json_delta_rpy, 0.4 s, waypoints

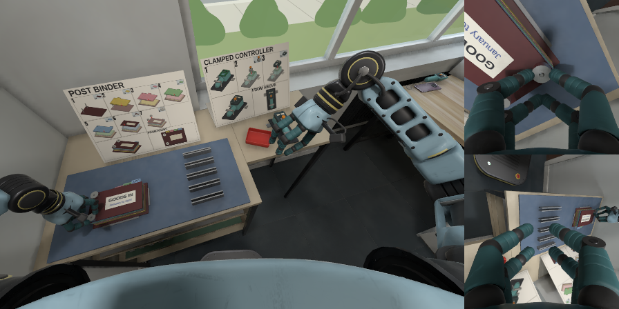R 390 -144 275, -19 54 -82, -27 78 57, 19, tips 19 -18 131, 19 18 131, -19 18 131, -19 -18 131. L 290 470 66, 4 8 -100, -90 43 0, 17, tips 19 17 130, 19 -17 130, -19 -4 126, -19 6 126. Base. Camera 123 -1 651, 54 -3 -84, -5 -100 0

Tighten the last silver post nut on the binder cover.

{"right": {"position": {"x": -0.3, "y": -0.4, "z": 0.1}, "rotation": {"roll": 0.1, "pitch": 0.0, "yaw": 0.0}, "index": {"index_x": 0.0, "index_y": -0.1, "index_z": 0.1}, "middle": {"middle_x": 0.0, "middle_y": 0.1, "middle_z": -0.1}, "ring": {"ring_x": 0.0, "ring_y": -0.1, "ring_z": 0.1}}, "left": {"position": {"x": 1.3, "y": -2.3, "z": 0.2}, "rotation": {"roll": 0.0, "pitch": 0.0, "yaw": -7.4}, "grip": 0.02, "thumb": {"thumb_x": -0.5, "thumb_y": -24.2, "thumb_z": -11.3}, "index": {"index_x": 2.0, "index_y": 38.0, "index_z": -25.0}, "middle": {"middle_x": 0.0, "middle_y": 23.4, "middle_z": -15.2}, "ring": {"ring_x": 0.0, "ring_y": -23.6, "ring_z": -15.3}}}
